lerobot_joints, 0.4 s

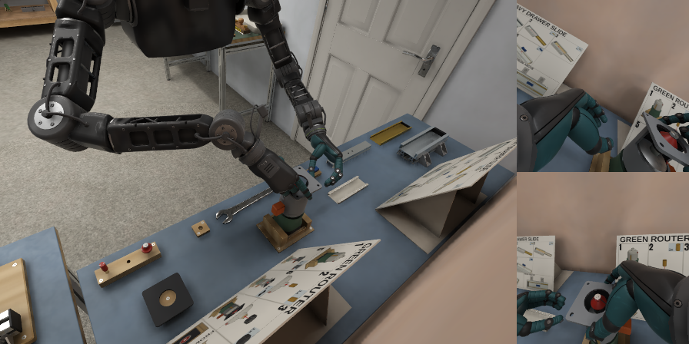R joints 50 34 -62 99 41 -49 76, 599 -2 205, 2 62 -78, 100 -3 1, 56, tips 15 -1 125, 16 96 125, 6 45 63, -10 43 56. L joints 7 28 -27 108 7 -34 95, 590 114 153, 45 -76 -47, -86 -51 -1, 30, tips 15 -24 125, 21 -69 125, 4 -69 125, -12 -70 122. Torso joints 412. Camera 890 -379 695, -54 46 -71, 58 81 9
{"right_j1.pos": 50.5, "right_j2.pos": 33.6, "right_j3.pos": -61.8, "right_j4.pos": 99.3, "right_j5.pos": 40.8, "right_j6.pos": -49.1, "right_j7.pos": 75.5, "right_grip.pos": 59, "right_thumb_x.pos": 15.1, "right_thumb_y.pos": -1.2, "right_thumb_z.pos": 124.5, "right_index_x.pos": 15.7, "right_index_y.pos": 95.5, "right_index_z.pos": 125.5, "right_middle_x.pos": 6.4, "right_middle_y.pos": 45.0, "right_middle_z.pos": 62.7, "right_ring_x.pos": -9.8, "right_ring_y.pos": 43.1, "right_ring_z.pos": 55.7, "left_j1.pos": 7.2, "left_j2.pos": 28.2, "left_j3.pos": -26.9, "left_j4.pos": 107.6, "left_j5.pos": 7.0, "left_j6.pos": -33.9, "left_j7.pos": 95.3, "left_grip.pos": 31, "left_thumb_x.pos": 15.1, "left_thumb_y.pos": -24.1, "left_thumb_z.pos": 124.5, "left_index_x.pos": 20.9, "left_index_y.pos": -69.2, "left_index_z.pos": 125.2, "left_middle_x.pos": 4.1, "left_middle_y.pos": -69.0, "left_middle_z.pos": 125.4, "left_ring_x.pos": -12.4, "left_ring_y.pos": -69.6, "left_ring_z.pos": 121.7, "t1.pos": 411.7}

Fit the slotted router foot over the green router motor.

{"right_j1.pos": 49.7, "right_j2.pos": 33.4, "right_j3.pos": -62.0, "right_j4.pos": 98.7, "right_j5.pos": 40.1, "right_j6.pos": -48.1, "right_j7.pos": 75.4, "right_grip.pos": 43, "right_thumb_x.pos": 15.6, "right_thumb_y.pos": 4.9, "right_thumb_z.pos": 125.0, "right_index_x.pos": 15.7, "right_index_y.pos": 88.6, "right_index_z.pos": 126.0, "right_middle_x.pos": 6.5, "right_middle_y.pos": 44.2, "right_middle_z.pos": 63.3, "right_ring_x.pos": -9.8, "right_ring_y.pos": 43.1, "right_ring_z.pos": 55.6, "left_j1.pos": 7.2, "left_j2.pos": 28.2, "left_j3.pos": -26.9, "left_j4.pos": 107.5, "left_j5.pos": 7.0, "left_j6.pos": -33.8, "left_j7.pos": 95.3, "left_grip.pos": 31, "left_thumb_x.pos": 15.2, "left_thumb_y.pos": -24.1, "left_thumb_z.pos": 124.5, "left_index_x.pos": 20.9, "left_index_y.pos": -68.9, "left_index_z.pos": 125.7, "left_middle_x.pos": 4.1, "left_middle_y.pos": -68.4, "left_middle_z.pos": 124.9, "left_ring_x.pos": -12.4, "left_ring_y.pos": -69.5, "left_ring_z.pos": 121.7, "t1.pos": 411.7}
